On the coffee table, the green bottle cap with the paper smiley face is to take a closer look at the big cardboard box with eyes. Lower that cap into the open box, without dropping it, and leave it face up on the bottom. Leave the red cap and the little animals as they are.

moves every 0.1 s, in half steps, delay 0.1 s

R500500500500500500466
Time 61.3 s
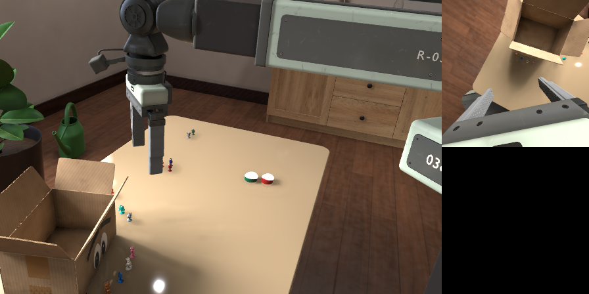C526 R469590424500600500458500591110e493523416

R506500513
R518500532500502500500
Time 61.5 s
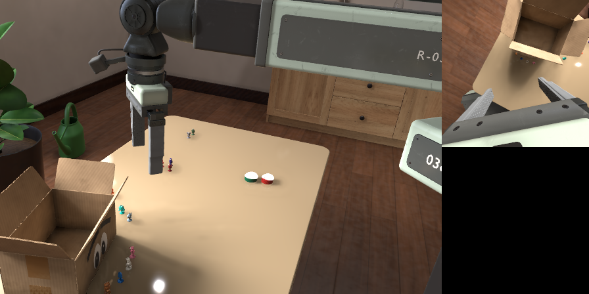C526 R470590424500600500458500591109e493523416

R529500557500506500500
R541500581500508500500
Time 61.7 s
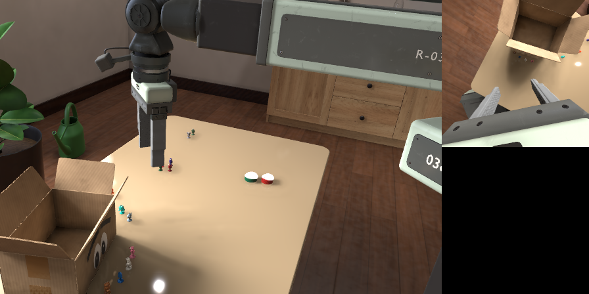C526 R472590429500600500459500591076e495523419

R549500593500508500500
R549500596500508500500
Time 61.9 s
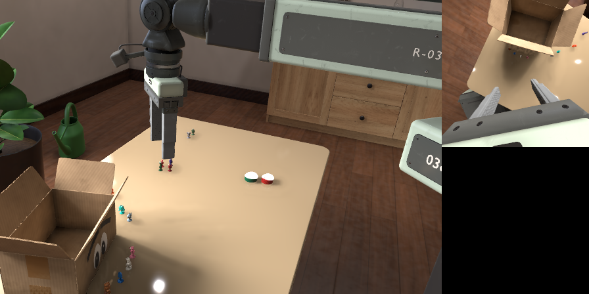C526 R477590438500600500462500592076e499523426

R550500597502508499500
R550500597502510499500
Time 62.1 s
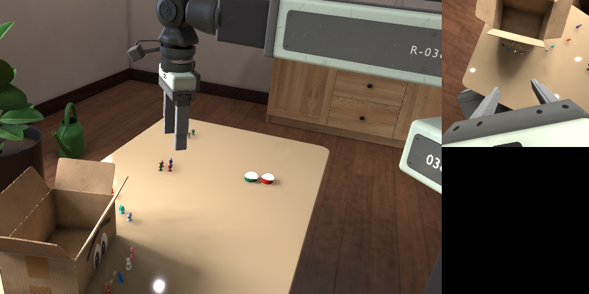C526 R482590449499600499465501593076e503523435

R549500596502510499500
R549500596502508499500
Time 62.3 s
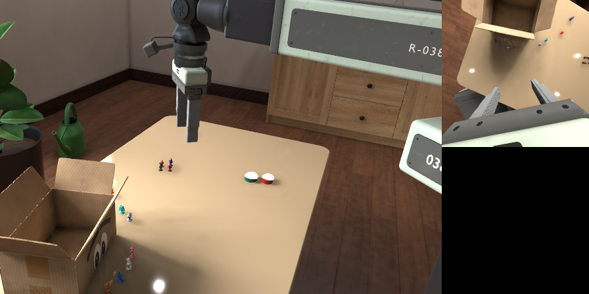C526 R488590459500600499468501595076e508523444

R549500596502508499500
R550500597503508500500
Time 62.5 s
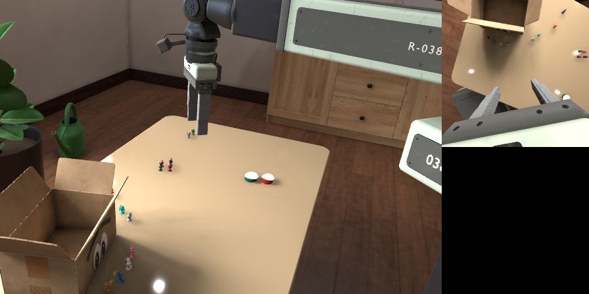C526 R494590472500600499472501596076e514523457

R548500598503508500500
R549500596502508499500
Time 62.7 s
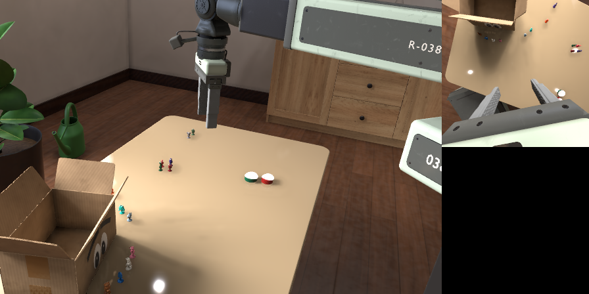C526 R500590483499600500475500597076e518523466

R549500596502508499500
R550500597502510499500
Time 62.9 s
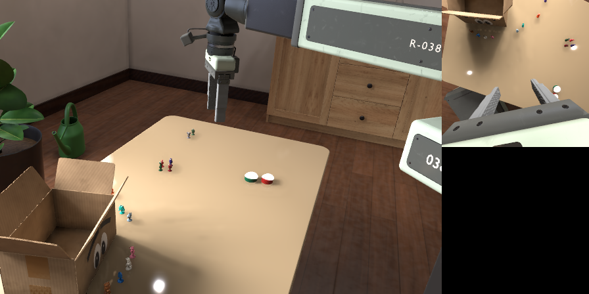C526 R504590490500600500477500597076e520523471

R549500596502510499500
R549500596500508500500
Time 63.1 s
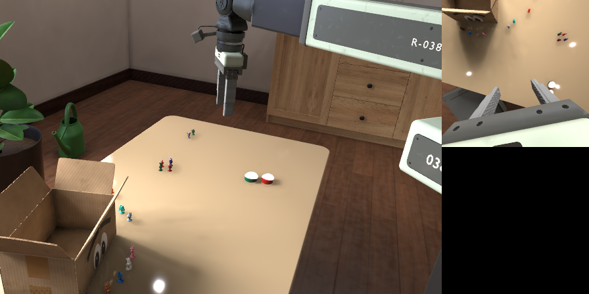C526 R509590501500600500481500598076e524523480

R549500596500508500500
R549500596502508499500
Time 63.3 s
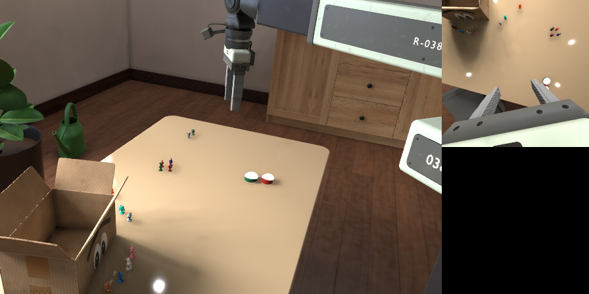C526 R516590514500600499484501599076e531523495

R547500594502508499500
R549500596503508500500
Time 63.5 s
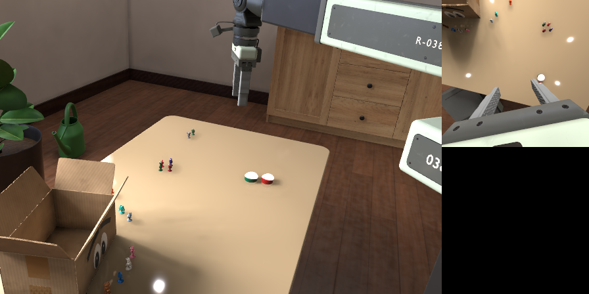C526 R521590525500600499487501599076e535523504

R549500596503510500500
R549500596502510499500
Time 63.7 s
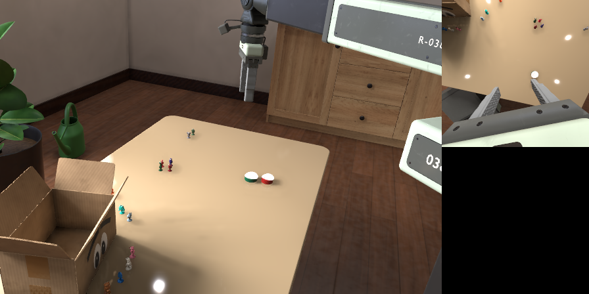C526 R526590535500600500491500600076e539523514

R548500598502508499500
R549500596502508499500
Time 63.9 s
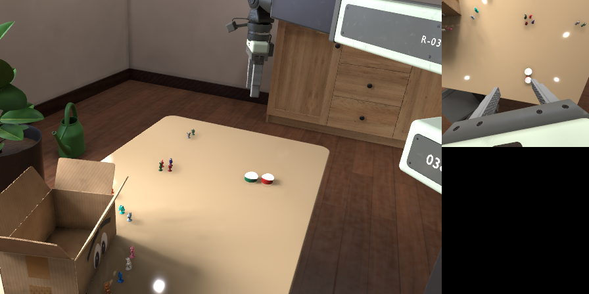C526 R530590543500600499493501600076e541523519

R542500582502508499500
R531500563
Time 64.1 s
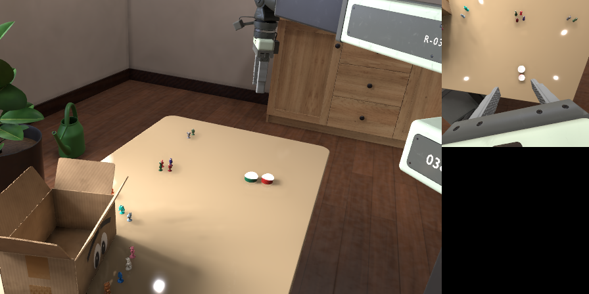C526 R536590553500600499496501600076e545523529

R520500538500502500500
hold
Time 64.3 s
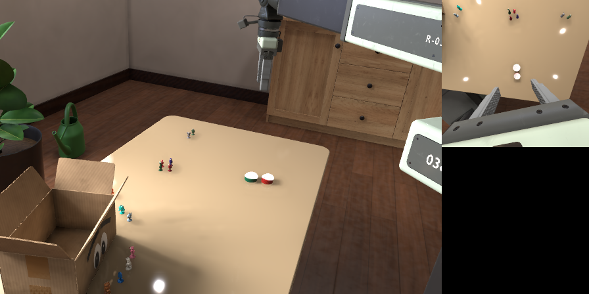C526 R539590559500600499498501600076e548523536

R501500502
hold
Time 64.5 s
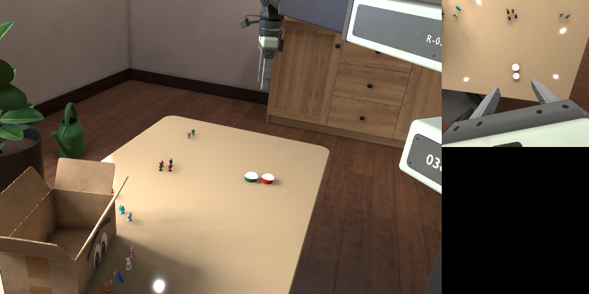C526 R539590560500600499498501600076e549523538

hold
R500502500
R500508500
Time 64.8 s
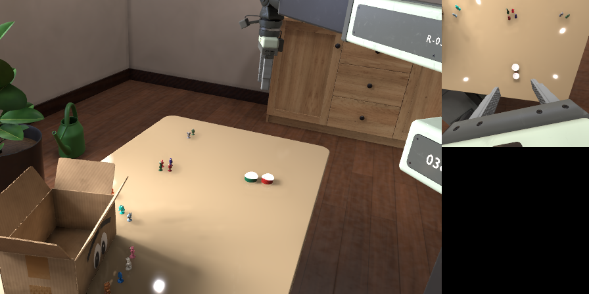C526 R539590560500600499498501600076e549523538

R500516500e500516497
R500524500e500526497
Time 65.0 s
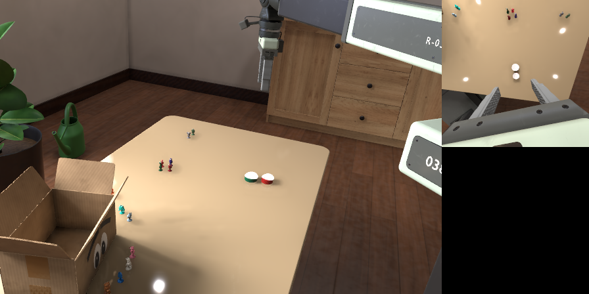C526 R539592560500600499498501600076e549524538

R500534500e500534497
R500542500e500540497
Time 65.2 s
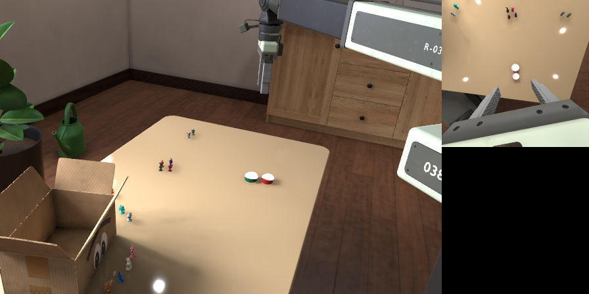C526 R539596560500600499498501600076e549529538

R500548500e500544497
R500554500e500544497
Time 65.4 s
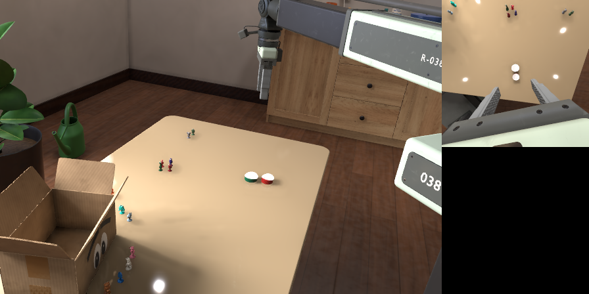C526 R539601560500600499498501600076e549534538

R500558500e500544497
R499558498e500544497
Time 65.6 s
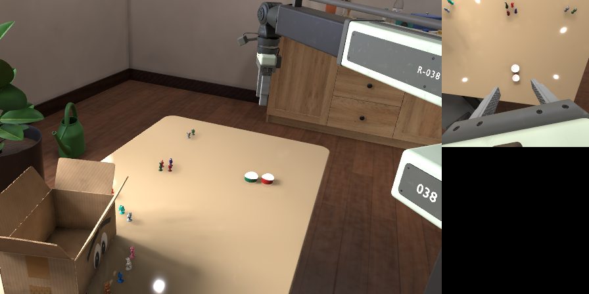C526 R539604560500600499498501600076e549536538

R499556498e500544497
R500558500e500544497
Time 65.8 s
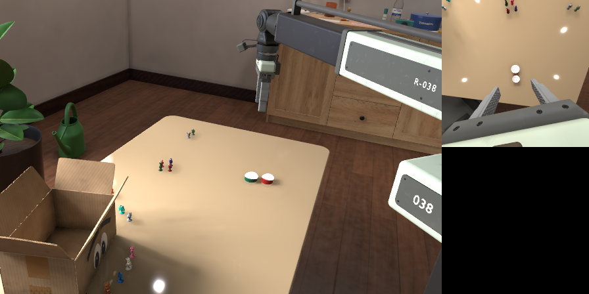C526 R539609560500600499498501600076e549541538

R500556500e502544499
R500556500e502544499
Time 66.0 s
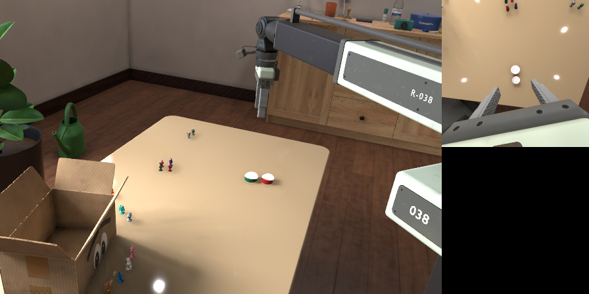C526 R539614560500600499498501600076e549546537

R500556500e500544497
R500556500e500544497
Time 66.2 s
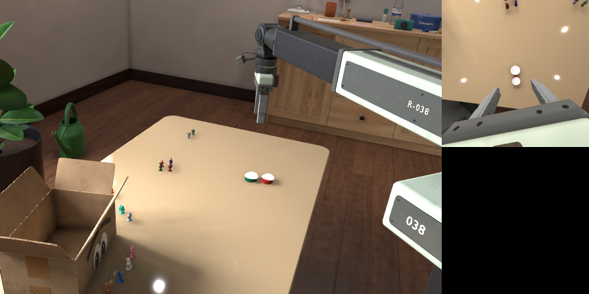C526 R539621560500600499498501600076e549554538

R500556500e500544497
R500556500e500544497
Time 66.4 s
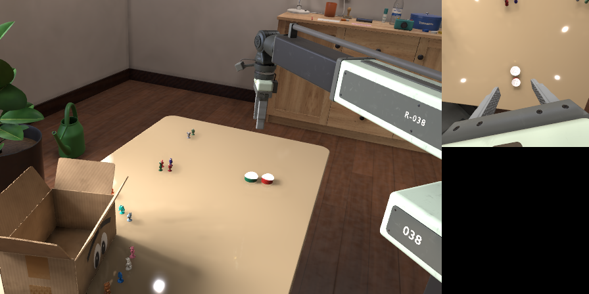C526 R539624560500600499498501600076e549556538

R500556500e500544497
R500556500e500544497
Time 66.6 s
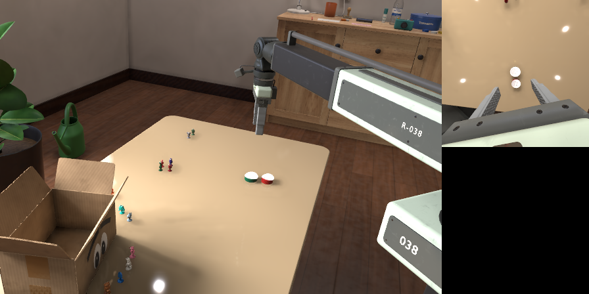C526 R539629560500600499498501600076e549561538

R500556500e500544497
R500556500e500544497
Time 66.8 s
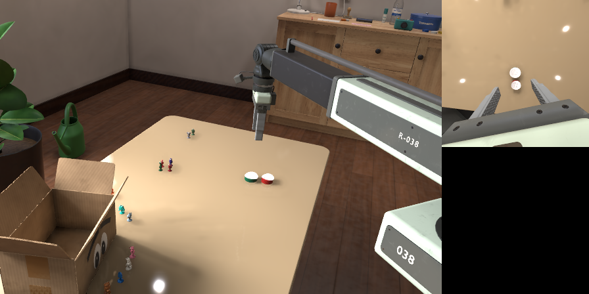C526 R539634560500600499498501600076e549566538

R500558500e500544497
R500556500e500544497
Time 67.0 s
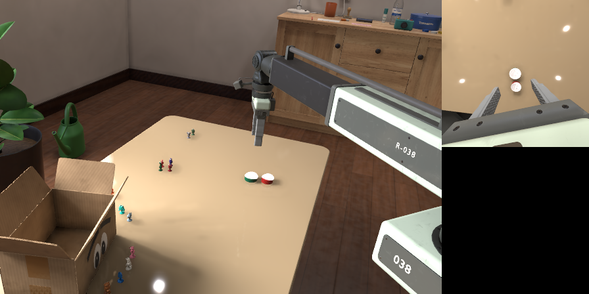C526 R539641560500600499498501600076e549574538

R500556500e500544497
R500556500e500544497
